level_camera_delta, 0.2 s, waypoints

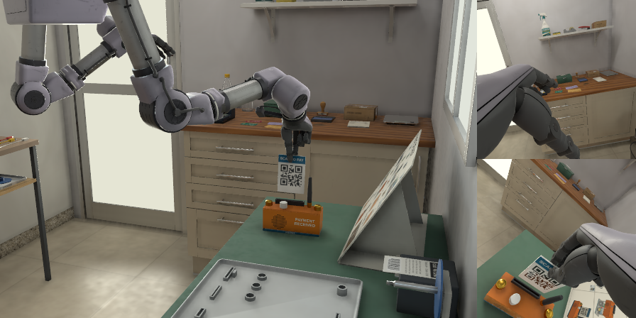R 143 341 1294, 2 100 6, 24 -7 97, 0, tips 15 42 124, 21 55 125, 5 55 125, -12 42 56, -28 39 51. L -247 98 1660, 58 77 26, -14 41 -90, 96, tips 15 13 123, 26 -106 124, 5 -107 125, -16 -106 122, -40 -102 103. Base. Camera 550, 0 26 97, 100 1 0

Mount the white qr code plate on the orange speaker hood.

R499507500t502513495i499493498m500494497r500500500l500501499 L500500499500500500500t499500500i500501500 B500500500
